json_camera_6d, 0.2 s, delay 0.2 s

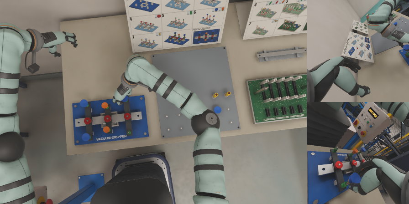R -118 -17 939, 0 17 99, -78 62 -10, 22, tips 13 22 104, 21 56 105, 5 56 105. L -297 -181 790, 0 17 99, -79 61 -10, 50, tips 13 -8 105, 20 -71 106, 5 -71 106. Base. Camera 1042, 0 -17 -99
{"right": {"position": [-0.118, -0.017, 0.939], "rotation": [0.624, 0.770, -0.134, -0.781, 0.615, -0.103], "gripper": 0.022, "thumb": [0.013, 0.022, 0.104], "index": [0.021, 0.056, 0.105], "middle": [0.005, 0.056, 0.105]}, "left": {"position": [-0.297, -0.181, 0.790], "rotation": [0.618, 0.775, -0.133, -0.787, 0.610, -0.099], "gripper": 0.050, "thumb": [0.013, -0.008, 0.105], "index": [0.020, -0.071, 0.106], "middle": [0.005, -0.071, 0.106]}, "base": [0.000, 0.000, 0.000]}

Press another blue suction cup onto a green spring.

{"right": {"position": [-0.120, -0.016, 0.944], "rotation": [0.626, 0.769, -0.128, -0.780, 0.618, -0.102], "gripper": 0.007, "thumb": [0.017, 0.050, 0.093], "index": [0.018, 0.040, 0.099], "middle": [0.004, 0.043, 0.099]}, "left": {"position": [-0.296, -0.181, 0.789], "rotation": [0.617, 0.775, -0.132, -0.787, 0.609, -0.100], "gripper": 0.050, "thumb": [0.013, -0.008, 0.105], "index": [0.020, -0.071, 0.105], "middle": [0.005, -0.071, 0.106]}, "base": [0.000, 0.000, 0.000]}
